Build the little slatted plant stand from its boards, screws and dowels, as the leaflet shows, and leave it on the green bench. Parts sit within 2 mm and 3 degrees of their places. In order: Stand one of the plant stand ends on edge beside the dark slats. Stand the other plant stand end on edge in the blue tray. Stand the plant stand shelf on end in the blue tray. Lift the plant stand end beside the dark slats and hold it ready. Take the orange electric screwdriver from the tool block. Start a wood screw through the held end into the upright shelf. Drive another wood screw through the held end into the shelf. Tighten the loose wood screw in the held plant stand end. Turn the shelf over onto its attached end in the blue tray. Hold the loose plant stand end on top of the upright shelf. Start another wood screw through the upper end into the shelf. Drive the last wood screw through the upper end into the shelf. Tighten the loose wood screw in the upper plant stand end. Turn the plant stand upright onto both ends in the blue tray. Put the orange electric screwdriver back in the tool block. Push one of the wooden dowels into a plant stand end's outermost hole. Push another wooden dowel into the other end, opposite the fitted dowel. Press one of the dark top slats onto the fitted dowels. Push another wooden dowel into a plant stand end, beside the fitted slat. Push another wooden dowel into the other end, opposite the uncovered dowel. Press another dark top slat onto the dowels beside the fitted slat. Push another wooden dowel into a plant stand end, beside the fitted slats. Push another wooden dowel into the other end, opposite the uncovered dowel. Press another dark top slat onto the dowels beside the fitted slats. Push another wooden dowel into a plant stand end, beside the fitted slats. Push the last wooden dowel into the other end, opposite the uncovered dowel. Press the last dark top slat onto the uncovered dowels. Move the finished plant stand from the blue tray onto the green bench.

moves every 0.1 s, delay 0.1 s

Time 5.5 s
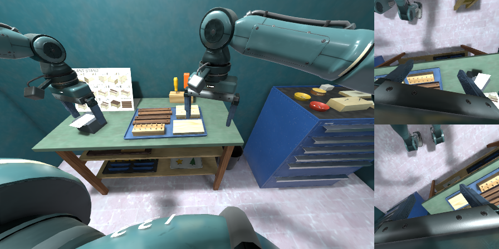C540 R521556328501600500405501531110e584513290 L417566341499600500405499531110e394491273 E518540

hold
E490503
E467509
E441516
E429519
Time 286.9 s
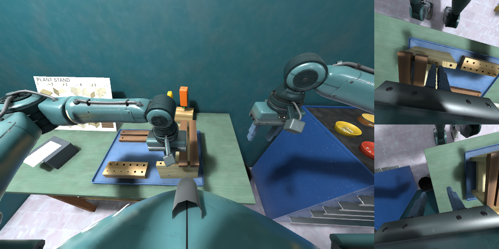C545 R565579319500600500400500501050e629536281 L490599311500600501400500501000e416545308 E500545

L500503499
L500506499
L500509499
L500511499
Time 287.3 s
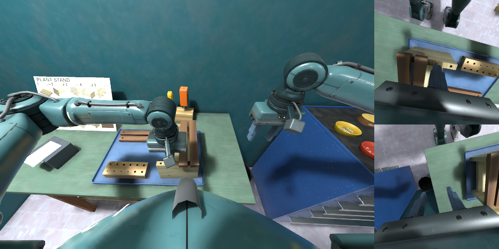C545 R565579319500600500400500501050e629536281 L490601311500600501400500501000e416546308 E500545

L500515499
L500517499499500500500
L500519498
L500522498
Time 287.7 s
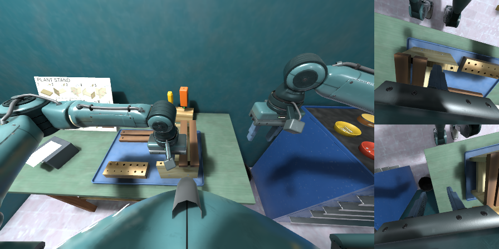C544 R565579319500600500400500501050e629536282 L490603311500600502400500501000e416547308 E500545

L500522498
L500520497
hold
hold
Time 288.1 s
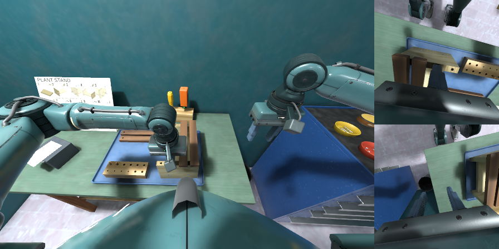C544 R565580319500600500400500501050e629536282 L490604312500600502400500501000e416548308 E500545

L500508498
L498495499497501500500
L492480503498505500500
L483468511500511500500
L469477522500521500500
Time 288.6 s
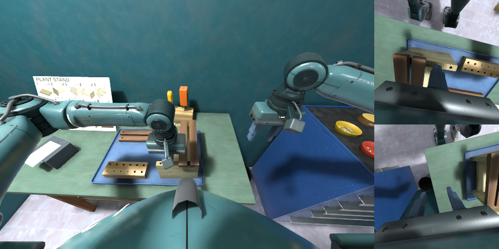C545 R565579319500600500400500501050e629536281 L489600311500600500400500504000e414546307 E500545

L457492532500529500500e464489479
L452500535500532500500
L452501535501533500500
L452501535501534501500
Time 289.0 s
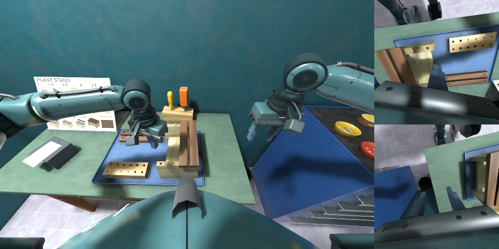C545 R565580319500600500400500501050e629537281 L469595325501600500412501547000e398541297 E500545

L452501535500534501500
L452504535500534501500
L453510534501534500500
L455519533501531500500
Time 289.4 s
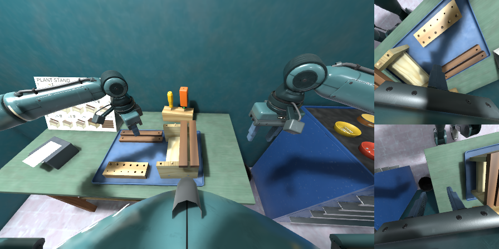C545 R565580319500600500400500501050e629536281 L450596338501600499441501581000e393541291 E500545

L458527531501526501500
L462535528501521501500e500508499
L466541525501518501500
L470541522500517500500
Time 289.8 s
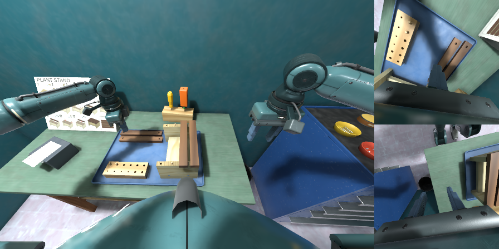C545 R565579319500600500400500501050e629536281 L429608352501600500480501598000e392545290 E500545

L475537519500515500500
L482528514501511500500
L489519510501507501500
L495509505
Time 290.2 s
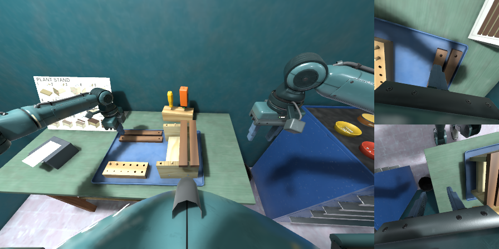C545 R565579319500600500400500501050e629536281 L419622359501600499500501600000e395550292 E500545

L499503501
hold
hold
L506509500
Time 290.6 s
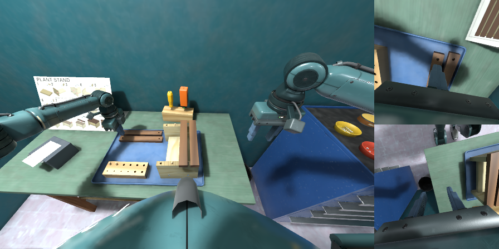C545 R565579319500600500400500501050e629536281 L418624360500600500501500600000e395551292 E500545

L510517500
L509517500
L505514500
L503511499
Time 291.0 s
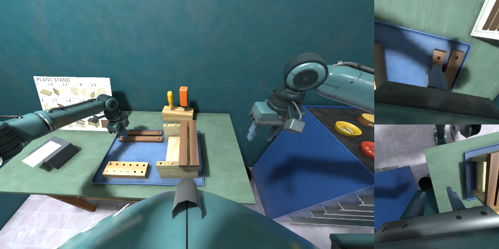C545 R565579319500600500400500501050e629536281 L421629360500600499501501600000e397553293 E500545

L502508498
L500503496
L500501494
L496493496
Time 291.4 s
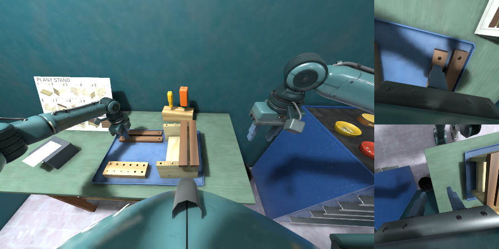C545 R565579319500600500400500501050e629536282 L422632359500600500501500600000e397554293 E500545

L493483498e493488497
L491479500
L491484501
L495492501
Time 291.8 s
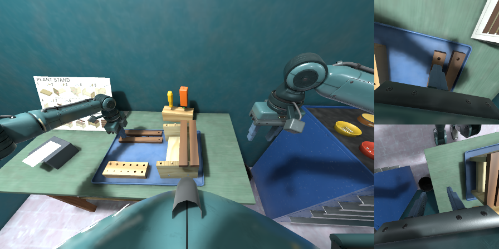C545 R565579319500600500400500501050e629536281 L419626359500600500501500600000e394551292 E500545

L498497500
hold
hold
L500500500500500500540
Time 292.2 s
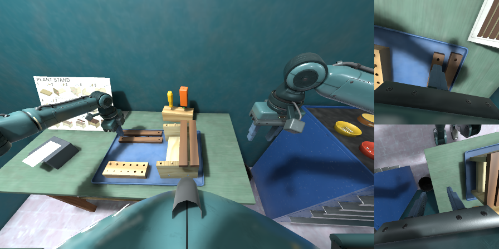C545 R565579319500600500400500501050e629536281 L418624359500600500501500600000e394550291 E500545

L500500500500500500540
L500500500500500500540
L500500500500500500536
hold
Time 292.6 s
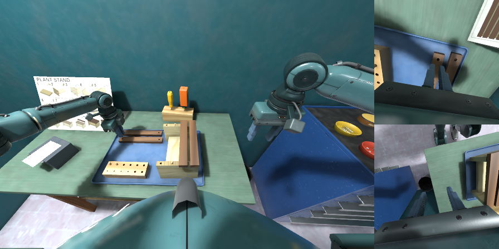C545 R565579319500600500400500501050e629536281 L418624359500600500501500600020e394550291 E500545

hold
hold
hold
hold
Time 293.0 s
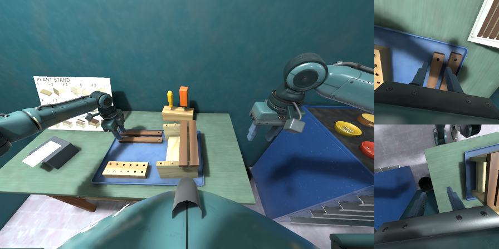C545 R565579319500600500400500501050e629536281 L418624359500600500501500600043e394550291 E500545

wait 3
L501502500
L506510500
L510517499
L509519499
L506517500
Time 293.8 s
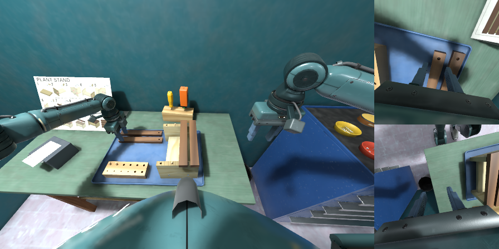C545 R565579319500600500400500501050e629536281 L420628358500600500501500600043e395552292 E500545

L503515500
L501513500
L500508500
hold
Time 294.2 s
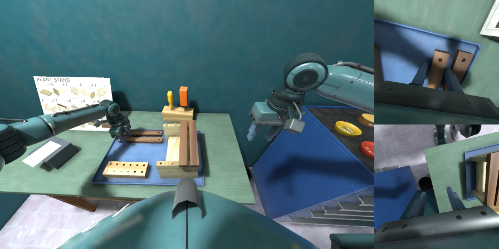C545 R565579319500600500400500501050e629536281 L422635358500600500501500600043e397555293 E500545

hold
hold
L500500500500500500460
L500500500500500500460
L500500500500500500463
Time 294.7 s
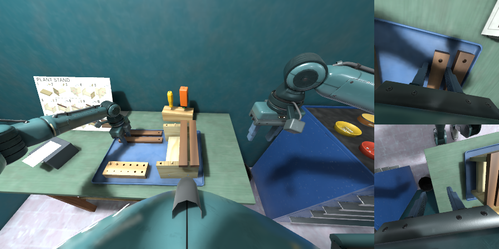C545 R565579319500600500400500501050e629536281 L422635358500600500501500600037e397555293 E500545

hold
hold
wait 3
R498500501500500504500 L500489500
R496501501500500508500 L500477500
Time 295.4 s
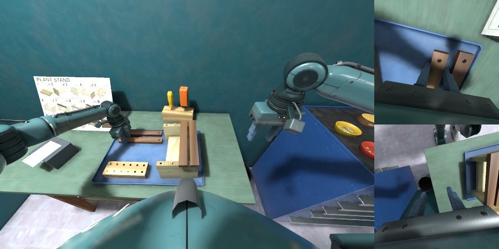C545 R565579319500600500400500501050e629536281 L422635358500600500501500600031e397555293 E500545

R494501501500500511500 L501466500
R492500502501500514500 L504461498499498498500
R491500503501500518500 L517460490493493493500e496483500
R489500503500500522500 L532461479485487487500
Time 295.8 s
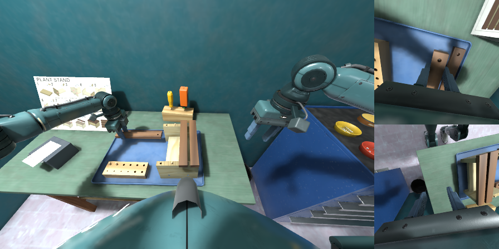C545 R562580319480598500402480501050e633539274 L423620358502600498498502600031e394548292 E500545

R488500503500500524500 L544463473481482482500
R488500503501500524500 L551464471479480479500
R489499503501500524500 L551466470478480479500
R489498503500500524500 L552467470478480479500
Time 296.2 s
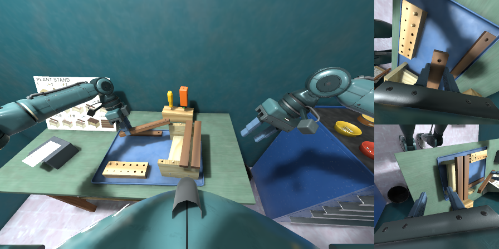C545 R557580321447585500415447500050e637541265 L443604346532592476477532592031e394547292 E500545

R489497503500500524500 L553470470478480480500e495506493
R489497503501500523500 L555472470478480479500e494507492
R490497503501501523500 L556475470479479479500
R490497503500500524500 L556478471479480480500
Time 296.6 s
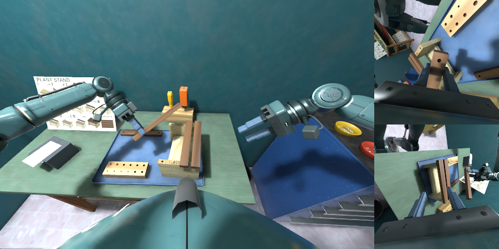C545 R552579322423564500436423500050e638543261 L463592335562571466467562571031e392550290 E500545

R491497503500500524500 L556481471479480480500
R491497503501500524500 L555483472479480480500e494519485
R492497503501500522500 L555483473480480480500e497519487
R493496503501500520500 L554484474480481480500e501526488
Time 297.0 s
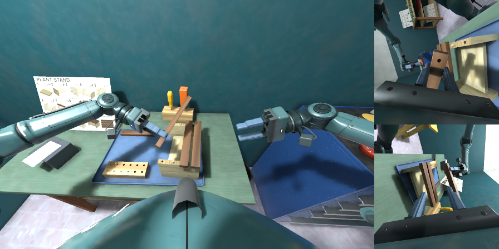C545 R548577323405532501468405500050e638547259 L488584323588539472473588539031e390557284 E500545

R494497502500500517500e495525500 L549485476481482481500e506537486
R495498501500500514500e493533496 L543486479483483484500e511543484
R497498500500500510500e493527495 L533489485487487488500e512536486
R499499501500500507500 L521493490492491491500e510523491
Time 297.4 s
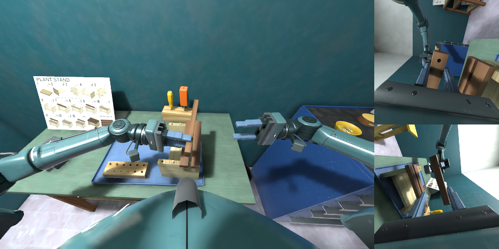C545 R545576324400507500493400500050e636557259 L510577313599509491492599508031e392571278 E500545

R499500501500500504500 L510497495496495495500
hold
L501500500
hold
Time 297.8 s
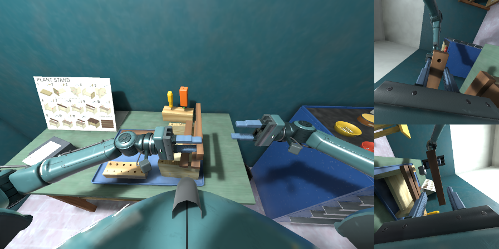C545 R545576324400500501500400500050e635561259 L516576310600500500500600500031e395577276 E500545

hold
hold
R490499497e497509499
R477499495e493517501
R464499493499500500500e489524504
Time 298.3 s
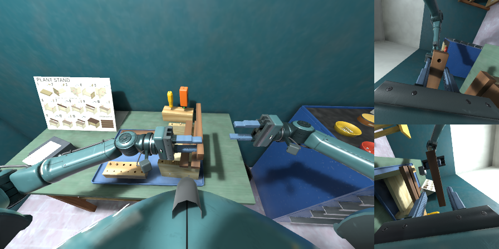C545 R542576323400500501500400500050e634563259 L516576310600500499500600500031e395577276 E500545

R458498493e484530507
R459498494e481530508
R465499496e483523510
R472500498e487514511
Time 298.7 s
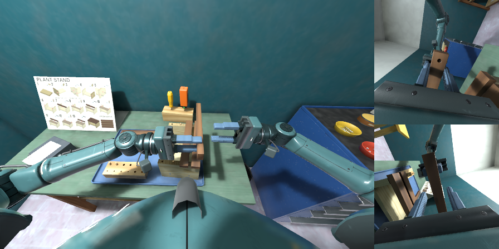C545 R524575321400500501500400501050e628575261 L516576310600500499500600500031e395577276 E500545

R480500500e491507510
R489499500
hold
hold
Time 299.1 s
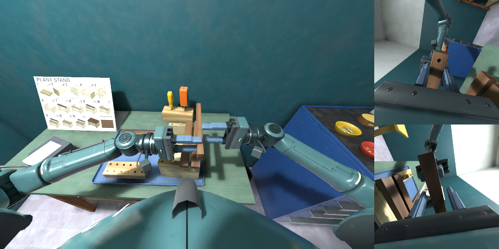C545 R517575320400500501500400501050e623579265 L516576310600500499500600500031e395577276 E500545

hold
R500500500500500500460
R500500500500500500460
R500500500500500500460
R500500500500500500462
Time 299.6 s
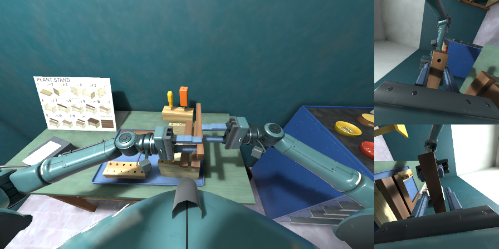C545 R517575320400500501500400501037e623579265 L516576310600500499500600500031e395577276 E500545

hold
hold
hold
hold
L500500500500500500515
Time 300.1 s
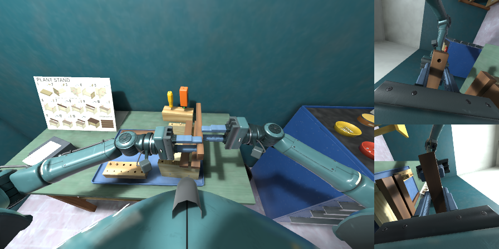C545 R517575320400501501499400501031e623579265 L516576310600500499500600500031e395577276 E500545

hold
hold
L500500500
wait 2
R509501500500500499500 L489500500
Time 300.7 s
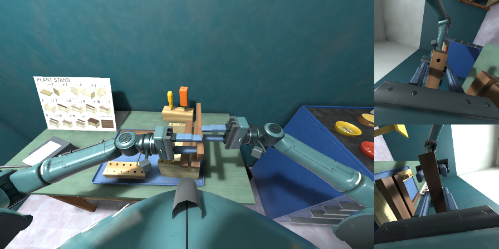C545 R517575320400500501500400501031e623579265 L516576310600500499500600500046e395577276 E500545

R515503501500500496500 L476501501500500502500
R502508502500499485500 L463504502501500509500
R485513503499499474500 L455508504501501517500
R477515505499499468500 L449512506501501526500
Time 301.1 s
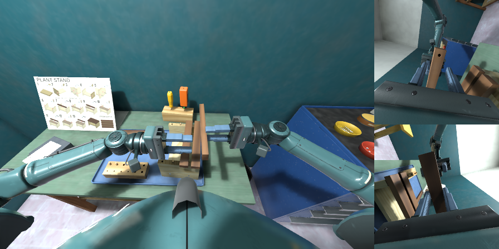C545 R518578321401516500484401501031e626571271 L503577311600509500491600500046e385567269 E500545

R475516506500499466500 L446514507501501533500
R474516506500499464500 L443514508501500537500
R475516507500500463500 L440515509501500538500
R476515508501500463500 L438515509501500539500
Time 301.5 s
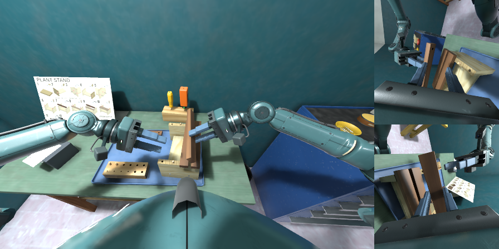C545 R508585323423564498436423501031e614559295 L479582313583556499444583501046e377548264 E500545

R477514508501500463500 L437513510501500539500
R477513507500500463500 L437512510501500539500
R478512506500499464500 L438513509501500538500e503488510
R482512505500499468500 L444517508501500537500
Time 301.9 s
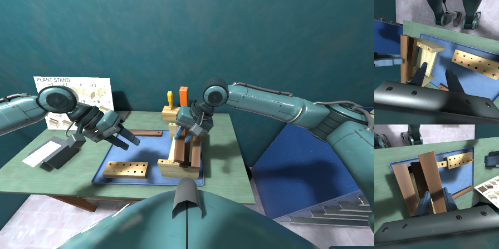C545 R498591327469595499405469500031e583546314 L451588317539592500408539501046e377542265 E500545

R486512503500499474500 L450522506501500534500
R491514502500500485500e465492504 L462534505500500522500
R496516500 L473546503500501509500
R499511500 L483550501
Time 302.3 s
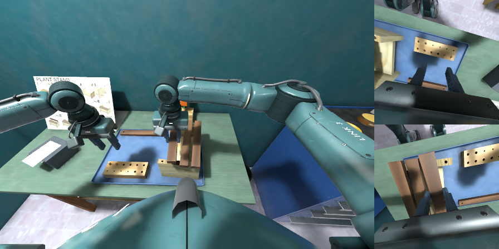C545 R493596328501600498400501499031e566542317 L433597319502600500400502500046e378542268 E500545

L490547500
L494536500
L497524500
L499512500
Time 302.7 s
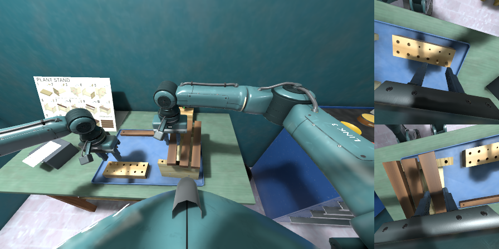C545 R492599328501600499400501499031e566543317 L427618319500600500400500501046e378548266 E500545

hold
hold
R500500500
L500500501500500500474
R503499501501503500500
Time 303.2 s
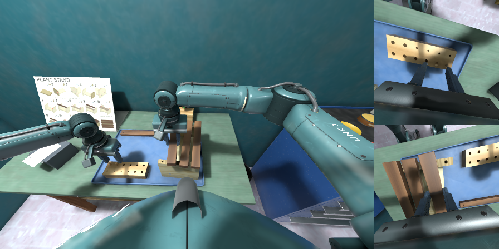C545 R492599328501600499400501499031e566543317 L427620319500600500400500501046e378548266 E500545

R507498502501506500500
R508498503500506500500
R506499502500506499500
R503499501
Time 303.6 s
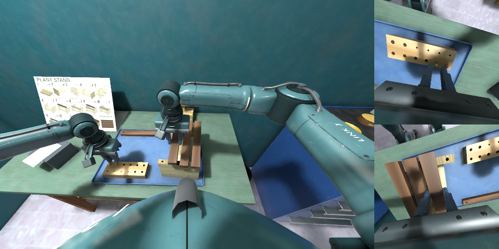C545 R495599329500600499400500506031e568543317 L426620319500600500400500501020e378548266 E500545

R501499501500501500500
hold
R500500500
hold
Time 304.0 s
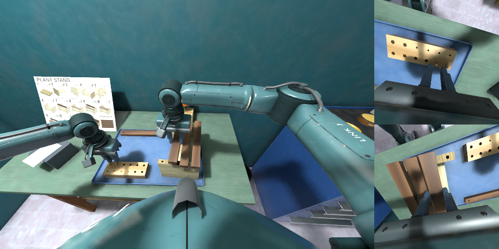C545 R495599329501600499400501509031e569543317 L427620319500600500400500501020e378548266 E500545

R499503499
R498505499
R499505500
R500505500
R500505499
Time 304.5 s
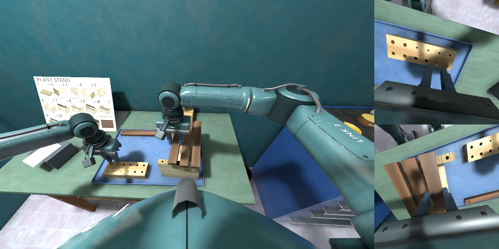C545 R495601329501600499400501509031e568544317 L427620319500600500400500501020e378548266 E500545

R500505499
R500505499
L500500500
R500503499
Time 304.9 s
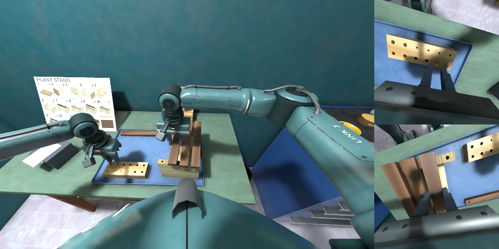C545 R495602329500600499400500509031e568545317 L427620319500600500400500501020e378548266 E500545

R500501500
R500500500
hold
hold
R500500500500500499510
R500500500500500499506
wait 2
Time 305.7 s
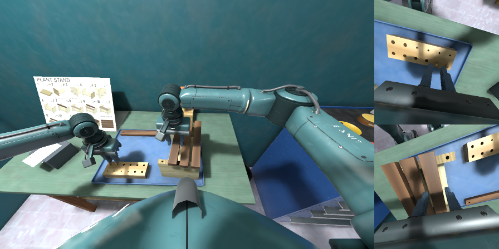C545 R495602329501600499400501509039e568545317 L427620319500600500400500501020e378548266 E500545

hold
hold
R500494499
R500489499
R500492500
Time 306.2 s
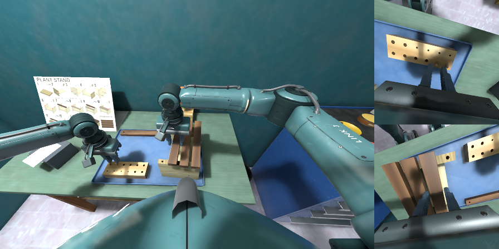C545 R495600329501600499400501509037e568543317 L427620319500600500400500501020e378548266 E500545

hold
hold
hold
R502500508500500501475
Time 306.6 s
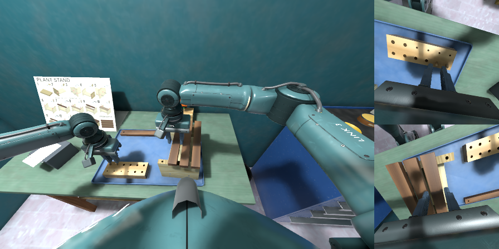C545 R495599329501600499400501509037e568543317 L427620319500600500400500501020e378548266 E500545

R503500516
R503500517500500500500
R502501514
R501502509
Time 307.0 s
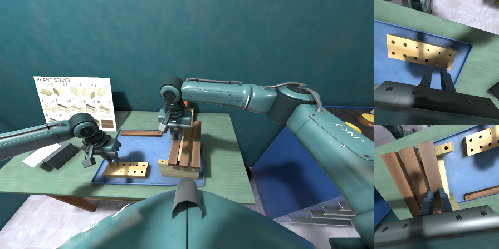C545 R496599336501600499400501509012e568543317 L427620319500600500400500501020e378548266 E500545

R501504504
R500506501
R500507500
R500509499
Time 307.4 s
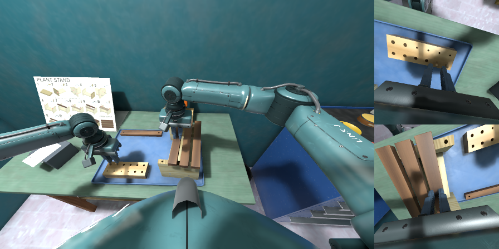C545 R496601337501600499400501509012e568544317 L427620319500600500400500501020e378548266 E500545

R500511498
R500515498
R500518498e501506499
R500521497e500508499
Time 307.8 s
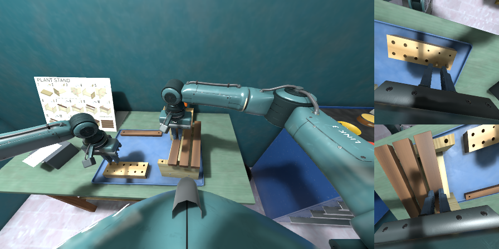C544 R496602337500600500400500509012e568545317 L426620320500600500400500501020e377548267 E500545

R500523497e499510499
R500523497
hold
hold
R501511497498500500538 L500507502
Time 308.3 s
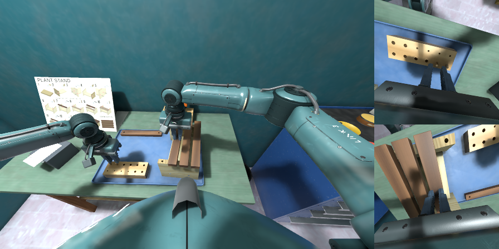C544 R496602337501600500400501509012e567545317 L426620320500600501400500501020e377548267 E500545

R502498496 L500514502
R509481495 L499515501
R520464494500499500500 L500511499
R536468490501499500500 L500506499
